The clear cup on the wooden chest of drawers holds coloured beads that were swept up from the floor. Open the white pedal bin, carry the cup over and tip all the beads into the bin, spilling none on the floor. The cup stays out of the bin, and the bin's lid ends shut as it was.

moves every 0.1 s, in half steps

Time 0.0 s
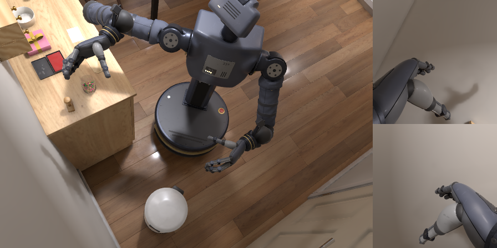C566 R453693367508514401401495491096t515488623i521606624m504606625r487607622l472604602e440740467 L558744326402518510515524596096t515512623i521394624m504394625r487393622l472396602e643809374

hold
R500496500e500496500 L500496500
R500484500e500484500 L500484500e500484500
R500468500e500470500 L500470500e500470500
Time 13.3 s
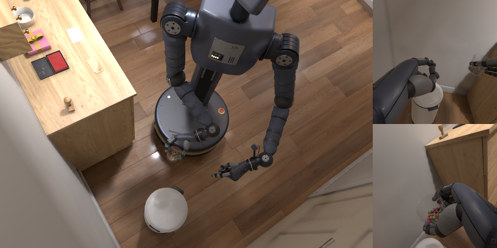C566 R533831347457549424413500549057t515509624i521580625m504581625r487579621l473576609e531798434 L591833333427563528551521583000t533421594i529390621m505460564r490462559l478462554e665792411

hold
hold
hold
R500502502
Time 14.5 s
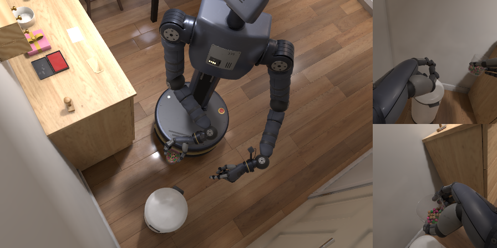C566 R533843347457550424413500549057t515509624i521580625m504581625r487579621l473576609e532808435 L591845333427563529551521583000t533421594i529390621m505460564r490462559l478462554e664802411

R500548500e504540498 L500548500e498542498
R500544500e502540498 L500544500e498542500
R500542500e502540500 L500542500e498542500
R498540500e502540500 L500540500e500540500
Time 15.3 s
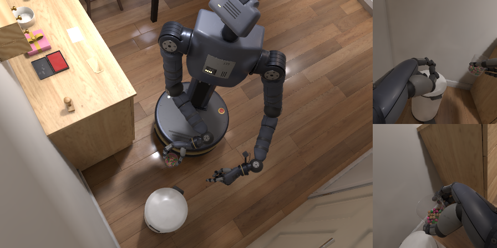C566 R533862347457550425413500549057t515509624i521580625m504581625r487579621l473576609e533826435 L591864333427563529551521583000t533421594i529390621m505460564r490462559l478462554e663820411

R498538500e500540498 L500538500e500540500
R500538500e500540498 L498538500e502540500
R500540500e502540498 L500540500e500540500
R500540500e502540500 L500540500e500540500
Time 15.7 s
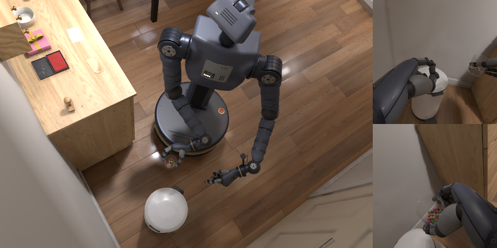C566 R533871347457550424413500549057t515509624i521580625m504581625r487579621l473576609e533835435 L591873333427563528551521583000t533421594i529390621m505460564r490462559l478462554e663829411

R500540500e500540498 L500540500e500540500
R500538500t501518499e500540498 L500538500e502540500
R500538500e500540498 L500538500e502540500
R500542500e504540502 L500542500e500540500
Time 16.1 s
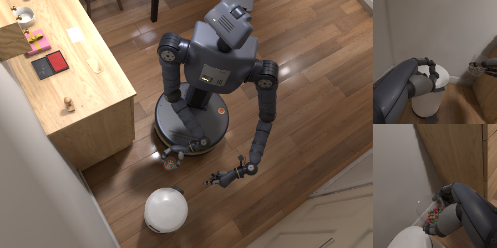C566 R533879347457550424413500549057t516509624i521580625m504581625r487579621l473576609e533844434 L591881333427563528551521583000t533421594i529390621m505460564r490462559l478462554e663838411

R500542500e502540500 L500542502e498542500
R500540502e500540498 L500540500e500542500
R498538500e498540498 L500538500e502540500
R498538500e500540498 L500538500e502540500
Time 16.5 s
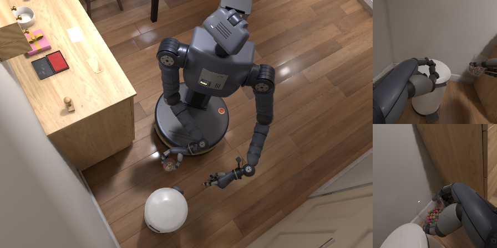C566 R533887347457550424413500549057t516509624i521580625m504581625r487579621l473576609e533853435 L591889333427563528551521583000t533421594i529390621m505460564r490462559l478462554e663847411

R500540500e504540500 L500542500e498540500
R500540500e504540500 L500542500e498540500
R500538502e500540498 L500538500e500540500
R500536500e498540496 L500536500e502540500
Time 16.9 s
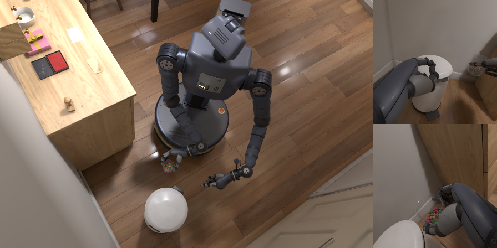C566 R533897347457550425413500549057t516509624i521580625m504581625r487579621l473576609e533861435 L591899333427563529551521583000t533421594i529390621m505460564r490462559l478462554e663855411

R500540500e500540498 L500540500e502540500
R500542500e504540500 L500542500e500540500
R500540500e500540498 L500538500e500540500
R500538500e500540498 L498538500e500540500
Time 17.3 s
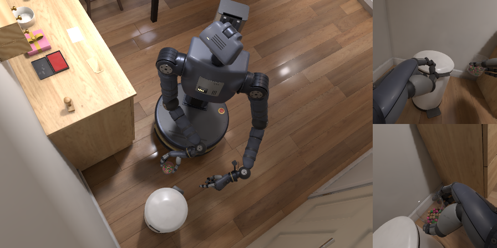C566 R533906347457550424413500549057t516509624i521580625m504581625r487579621l473576609e533870435 L591908333427563528551521583000t533421594i529390621m505460564r490462559l478462554e663864411

R500538500e500540498 L500538500e500540500
R500540502e502540500 L500540500e500540500
R500538500e500540498 L500540502e500540500
R500538500e500540498 L500540500e500540500
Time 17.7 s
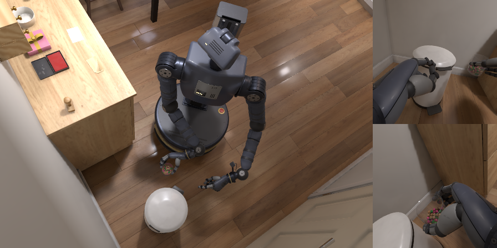C566 R533915347457550424413500549057t516509624i521580625m504581625r487579621l473576609e533879435 L591917333427563529551521583000t533421594i529390621m505460564r490462559l478462554e663873411

R500540500e502540500 L500540500e500540500
R500542502e502540500 L500540500e500540500
R500540500e500540498 L500540500e500540500
R500538500e500540498 L500538500e500540500
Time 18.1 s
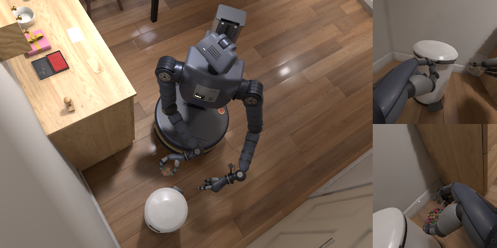C566 R533924347457550424413500549057t516509624i521580625m504581625r487579621l473576609e533888435 L591926333427563529551521583000t533421594i529390621m505460564r490462559l478462554e663882411

R500536500e500540498 L500536500e502540500
R500530500e500540500 L500530500e504538502
R500524500e500536500 L500524500e506534501
R500518500e500524500 L500518500e504522500
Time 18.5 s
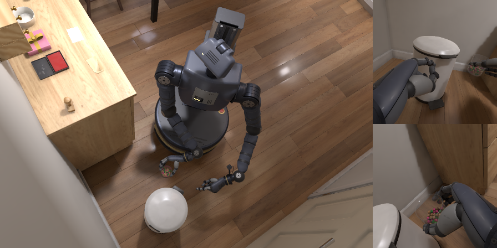C566 R533929347457550425413500549057t516509624i521580625m504581625r487579621l473576609e532896435 L591931333427563528551521583000t533421594i529390621m505460564r490462559l478462554e664890411

R500510500e500512498 L500512502e500512500
hold
hold
Rt499518498r501497500
hold
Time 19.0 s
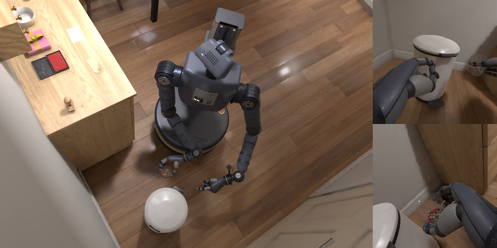C566 R533931347457550424413500549057t515509624i521580625m504581625r488579621l473576609e532898435 L591933333427563529551521583000t533421594i529390621m505460564r490462559l478462554e664892411

hold
L481508496
L461518490
L442526488
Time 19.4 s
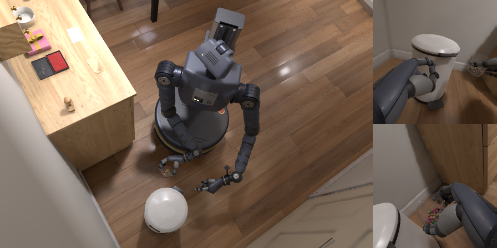C566 R533931347458550424413500549057t515509624i521580625m504581625r488579621l473576609e532898435 L587934332427562529551521583000t533421594i529390621m505460564r490462559l478462554e661893409

L434530487498502500500
L434530487
L438528487
L449522491
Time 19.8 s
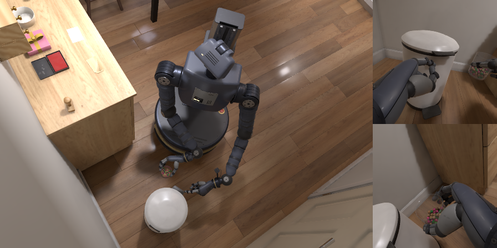C566 R533931347458550424413500549057t515509624i521580625m504581625r488579621l473576609e532898435 L573941329427562529552522583000t533421594i529390621m505460564r490462559l478462554e649895404

Rt501519498r500497500 L459516494
L467514495
L474508497
L486488498
